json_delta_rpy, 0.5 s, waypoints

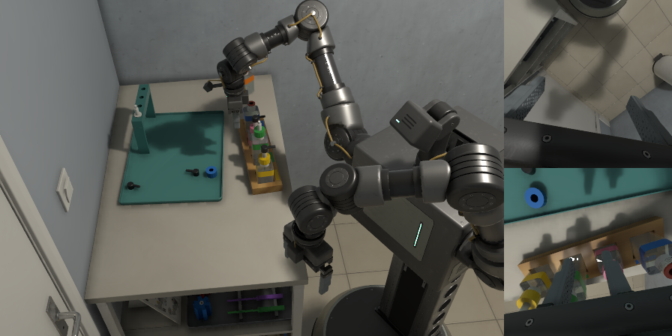R 208 -637 164, 0 0 -100, -53 -85 0, 37. L 457 23 291, 0 0 -100, 0 100 0, 110. Base. Camera 914 521 1289, -39 -59 -71, -82 58 -4

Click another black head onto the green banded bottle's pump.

{"right": {"position": {"x": 172.5, "y": -10.1, "z": -100.6}, "rotation": {"roll": -0.1, "pitch": -0.3, "yaw": -15.0}}, "left": {"position": {"x": 0.5, "y": -0.1, "z": -0.2}, "rotation": {"roll": 0.0, "pitch": 0.2, "yaw": 0.0}}}
